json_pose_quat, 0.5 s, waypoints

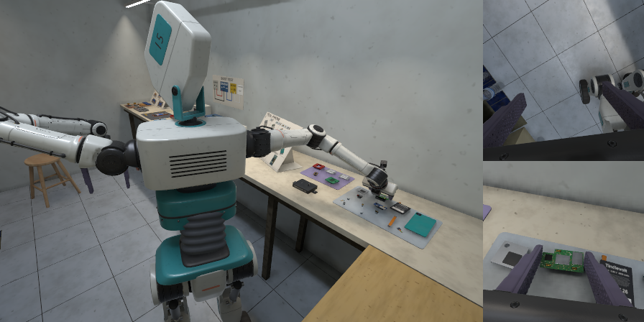R -19 -889 838, 31 -70 -64, -92 -40 0, 69. L 289 328 915, 0 0 -100, 0 -100 0, 128. Base. Camera -692 97 1446, 85 -31 -42, -33 -94 2
{"right": {"position": [-0.019, -0.889, 0.838], "rotation": [0.230, 0.758, -0.497, 0.354], "gripper": 0.069}, "left": {"position": [0.289, 0.328, 0.915], "rotation": [0.000, -1.000, 0.000, 0.000], "gripper": 0.128}, "base": [0.000, 0.000, 0.000]}

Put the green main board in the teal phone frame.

{"right": {"position": [-0.004, -0.883, 0.961], "rotation": [0.235, 0.752, -0.508, 0.349], "gripper": 0.067}}
